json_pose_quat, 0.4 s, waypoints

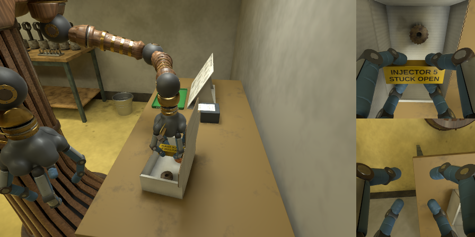R 437 -335 227, 0 0 -100, 71 70 0, 80, tips 0 -50 179, 49 0 178, 0 50 179, -49 0 179. L 678 -19 120, 1 0 -100, -73 -68 -1, 55, tips 0 38 178, 37 1 178, -1 -36 178, -37 0 178. Base. Camera 831 -591 659, -18 82 -55, 98 21 -1
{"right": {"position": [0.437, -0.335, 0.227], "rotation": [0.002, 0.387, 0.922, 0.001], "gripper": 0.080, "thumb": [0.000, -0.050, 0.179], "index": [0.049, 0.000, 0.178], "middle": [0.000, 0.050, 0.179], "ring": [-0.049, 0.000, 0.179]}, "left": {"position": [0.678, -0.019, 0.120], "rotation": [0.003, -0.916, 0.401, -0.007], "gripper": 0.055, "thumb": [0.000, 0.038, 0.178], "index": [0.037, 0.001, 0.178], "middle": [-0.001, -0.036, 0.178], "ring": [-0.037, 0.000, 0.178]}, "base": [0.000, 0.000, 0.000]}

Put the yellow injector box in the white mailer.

{"right": {"gripper": 0.079, "index": [0.050, 0.000, 0.178], "middle": [0.000, 0.049, 0.179]}, "left": {"position": [0.676, -0.020, 0.079], "rotation": [0.000, -0.914, 0.405, -0.010], "gripper": 0.040, "thumb": [-0.001, 0.027, 0.174], "index": [0.023, -0.008, 0.172], "middle": [0.009, -0.024, 0.172], "ring": [-0.022, 0.010, 0.172]}}
